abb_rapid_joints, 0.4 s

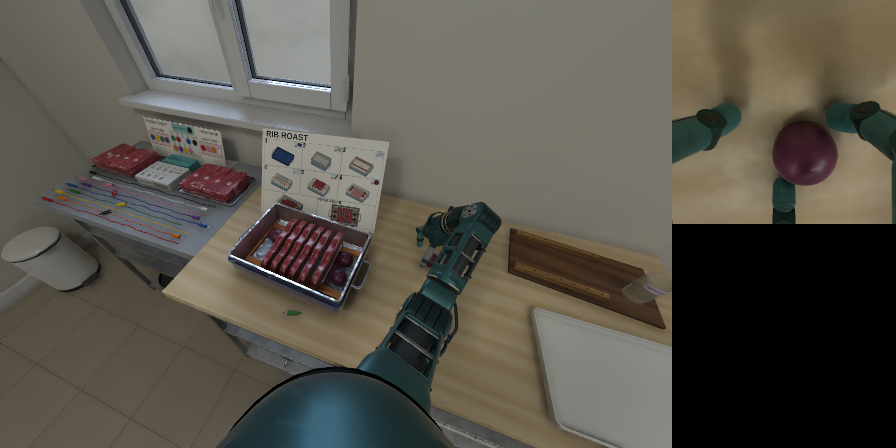R joints 39 46 69 37 -92 126, 561 -293 17, 4 1 -100, -91 -42 -4, 68, tips 0 -43 152, 36 21 153, -37 21 152. Torso joints 545. Base. Head 0 47. Camera 109 0 639, 68 0 -73, 0 -100 0
MoveAbsJ [38.5,45.9,68.8,36.7,-91.9,125.6], vmax, fine, tool0;
g_MoveTo 68.3;
Set_thumb [0.0,-42.8,152.4];
Set_index [36.5,21.1,152.8];
Set_middle [-36.7,21.2,152.5];
Set_torso [544.7];
Set_base [0.0,0.0,0.0];
Set_head [0.0,47.1];

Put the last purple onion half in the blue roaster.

MoveAbsJ [38.5,45.8,68.2,36.7,-91.4,125.2], vmax, fine, tool0;
g_MoveTo 52.1;
Set_thumb [0.0,-37.8,151.4];
Set_index [31.6,18.0,151.9];
Set_middle [-32.4,18.5,151.5];
